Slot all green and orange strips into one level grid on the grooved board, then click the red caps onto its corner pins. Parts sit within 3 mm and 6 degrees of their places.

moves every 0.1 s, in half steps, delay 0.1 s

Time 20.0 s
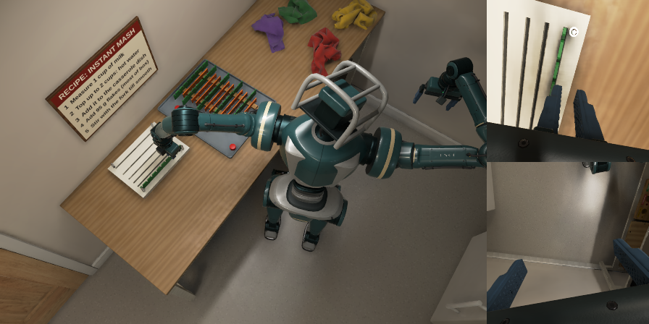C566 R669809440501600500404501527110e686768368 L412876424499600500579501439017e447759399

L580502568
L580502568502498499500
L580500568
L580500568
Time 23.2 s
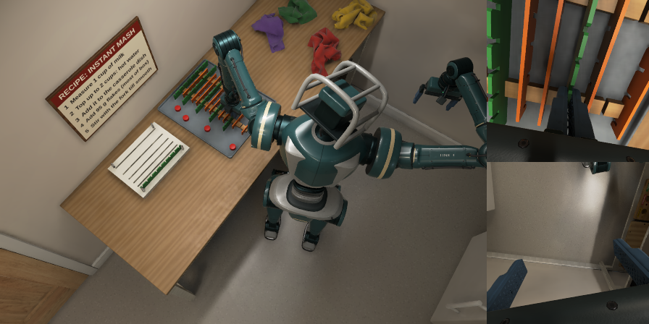C566 R669809440501600500404501527110e686768368 L478890480500600500580500440004e478760475

hold
L498492501e482494486
L498470501e436478443
L496444500e409468403
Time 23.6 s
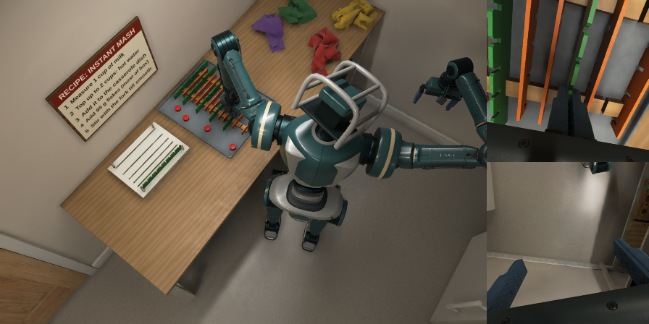C566 R669809441501600500404501527110e686768368 L478888480500600500580500440003e477760473

L490426495e421462387
L483422484
L462440465e450474385
L437464447
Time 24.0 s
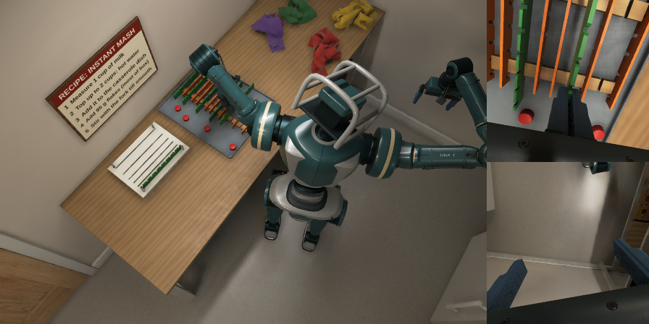C566 R669809440501600500404501527110e686768368 L475873478499600501580501440003e461752451

L422486438499502498500
L415496435
L415500435
L415498435
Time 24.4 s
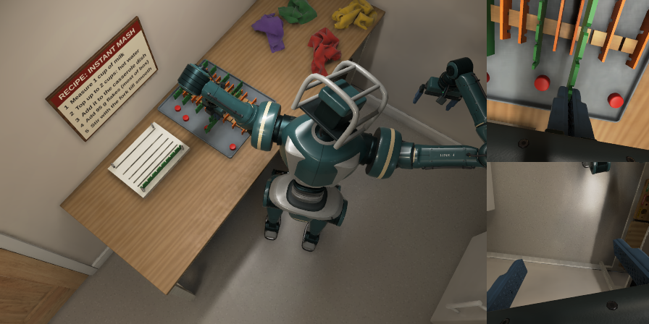C566 R669809440501600500404501527110e686768368 L458870465501600501580500440003e454750430

L415498435
L415500435
L415500435
L415498435e494514440
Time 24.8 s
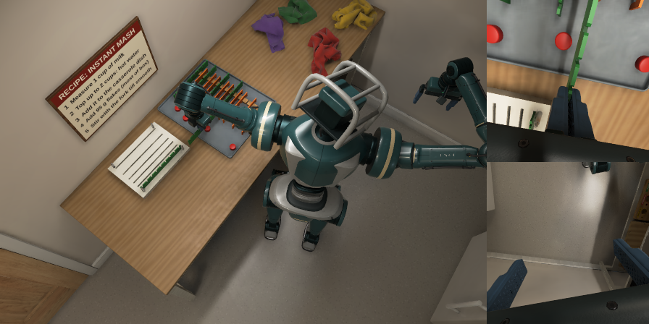C566 R669809440501600500404501527110e686768368 L440870451500600501580500440003e451751414

L415498435498502501500e496518444
L413498436e494524445
L416500437
L415498435
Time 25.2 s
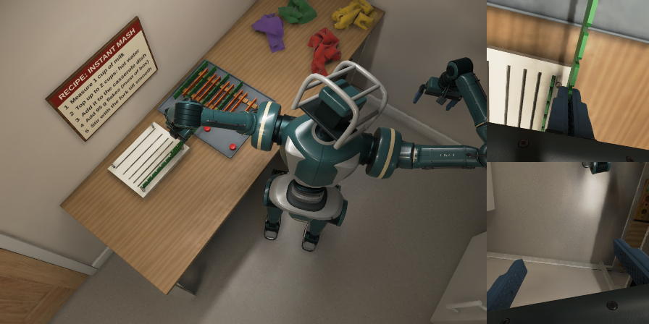C566 R669809440501600500404501527110e686768368 L421870437500600501579500439003e450756401

L415498435
L416498437
L416500437500502500500
L416502437
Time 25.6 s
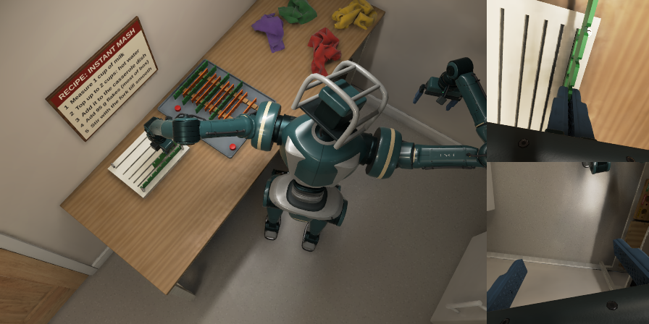C566 R669809440501600500404501527110e686768368 L403870423500600501579500439003e448763391

L417506438
L423512444
L448528462
L474540481
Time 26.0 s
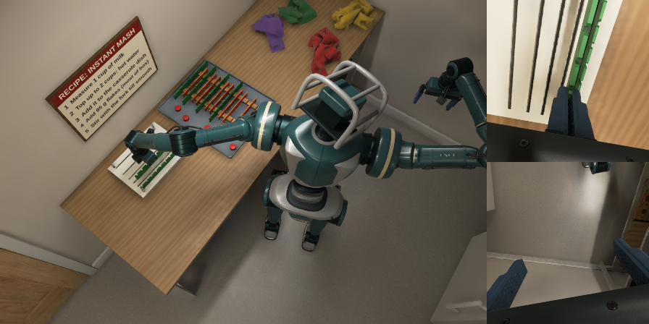C566 R669809440501600500404501527110e686768368 L386872410500600501579500438003e444774386

L490528495
hold
L500500500
hold
L503502501
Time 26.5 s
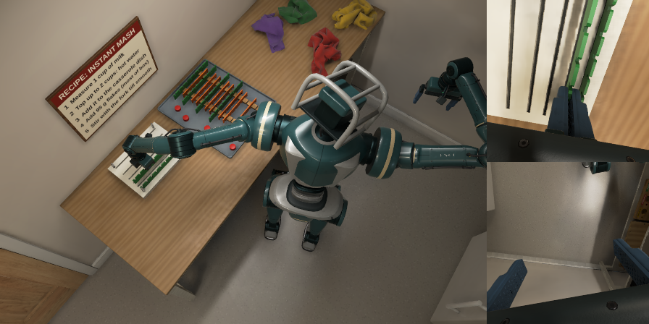C566 R669809440501600500404501527110e686768368 L384877409500600501579500438003e442779387

L503514501503500498500
L503528501505500497500
L501534502505500497500
L501530502
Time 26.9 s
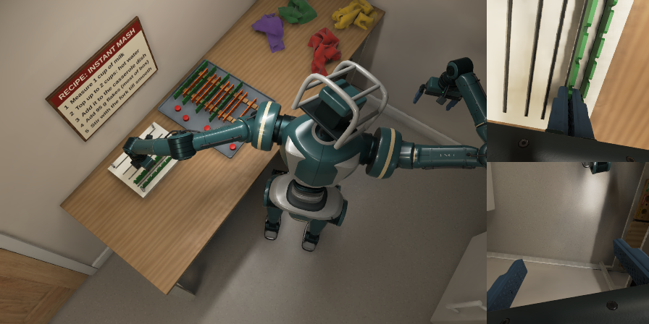C566 R669809440501600500404501527110e686768368 L384880409501600503579501438003e441781386

L501520502
L500514500
L499510498
L499508498
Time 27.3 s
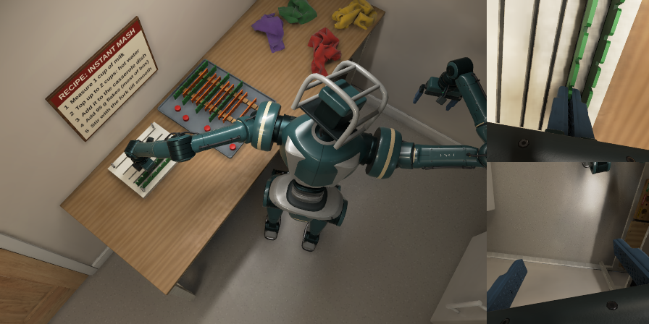C566 R669809440501600500404501527110e686768368 L385886409502600504579501439003e440785386

L498506497
L498504497
L498504497498500501500
L500506500497500502500
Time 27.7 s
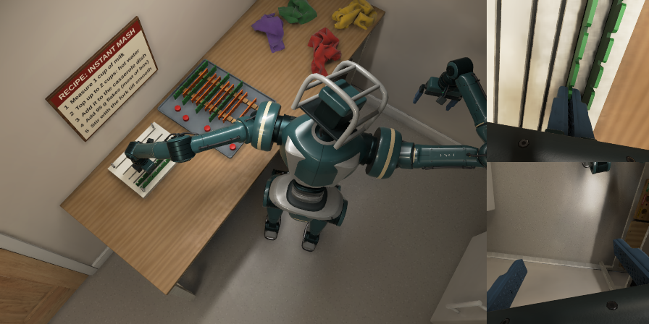C566 R669809440501600500404501527110e686768368 L384887409502600503579501438003e439786386

L500508500495500503500
L501508502
L501506502
L500504500500500500500
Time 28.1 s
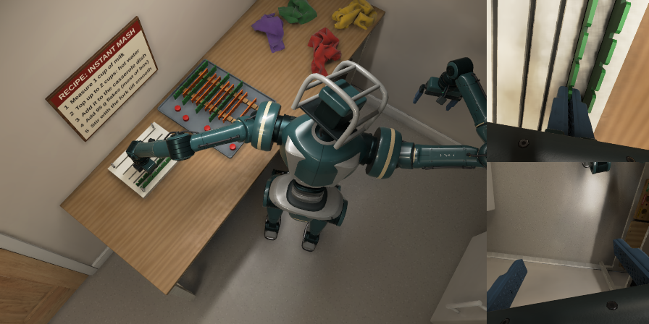C566 R669809440501600500404501527110e686768368 L384888409500600501579501438003e439786388

hold
hold
L500504500500500500511
hold
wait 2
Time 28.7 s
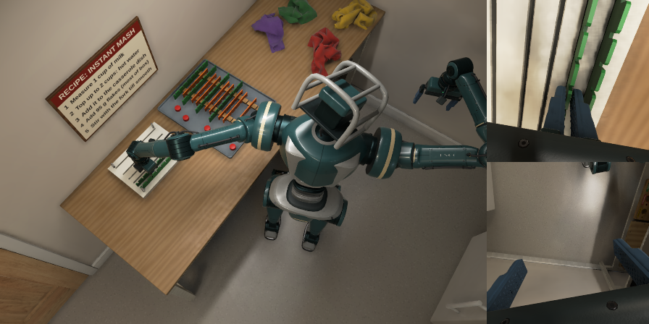C566 R669809440501600500404501527110e686768368 L384889409500600500579501438013e439786388

L501486502
L502460503
L514442515500500500503
L540444541
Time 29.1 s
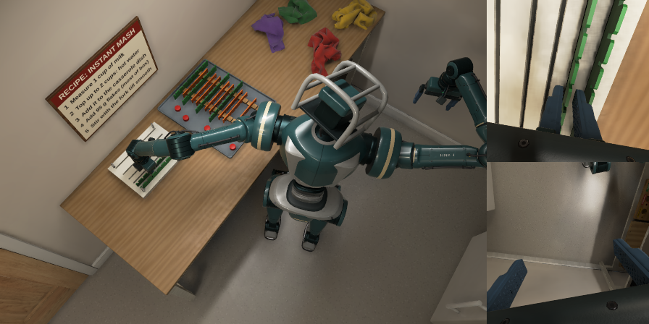C566 R669809440501600500404501527110e686768368 L384885409499600500579501438014e440783388

L560462566
L572482578
L575496583
L578502584e503468538
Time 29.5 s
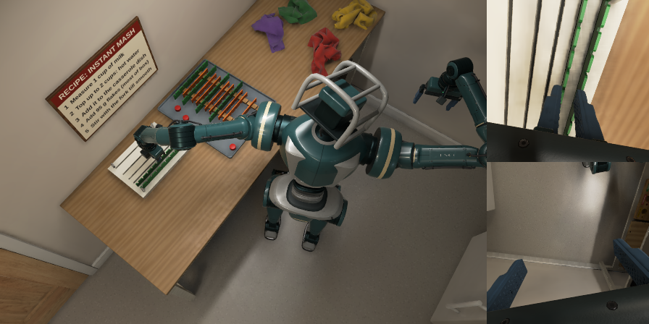C566 R669809440501600500404501527110e686768368 L396876421499600500579501438017e443771392

L578502584502498499500
L577502582
L575502583
L576502585
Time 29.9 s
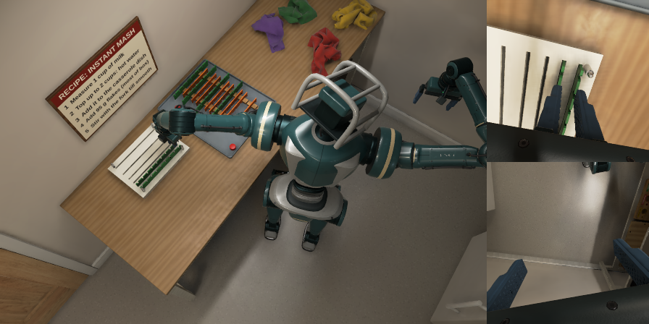C566 R669809440501600500404501527110e686768368 L412876439499600501579501439017e443764402

L576500585
L578500584
L577500582500498500500
L578502584
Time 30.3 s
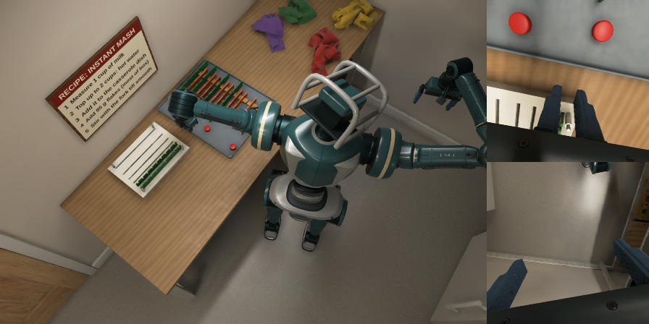C566 R669809440501600500404501527110e686768368 L429876458499600501579501439017e444760416

L576502585
L575500583e491524550
L575502583e489534547
L575504583
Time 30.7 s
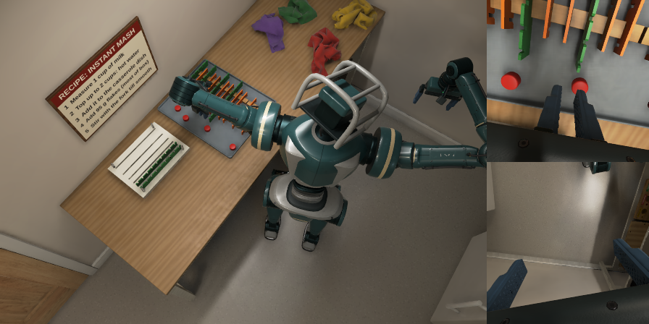C566 R669809441501600500404501527110e686768368 L446876476499600500580501439017e443763429

L567510574
L551518556502498499500
L530520533
L512510516
